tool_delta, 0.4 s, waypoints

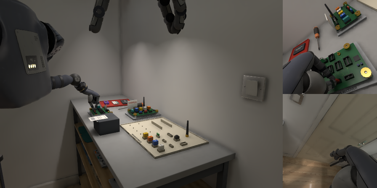R -9 -40 304, 0 100 0, 100 0 6, 96, tips 15 -12 123, 21 106 124, 4 106 125, -13 107 122, -28 104 102. L -304 354 1197, 2 100 1, -82 2 -56, 0, tips 15 -40 124, 17 -51 125, 7 -44 69, -10 -41 61, -21 -40 55. Base. Camera 414, 0 21 98, 100 0 0

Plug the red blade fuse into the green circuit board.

R500500500 L501501507500500500500t501493498i501508498m500500501r500500501l501500500 B500500500
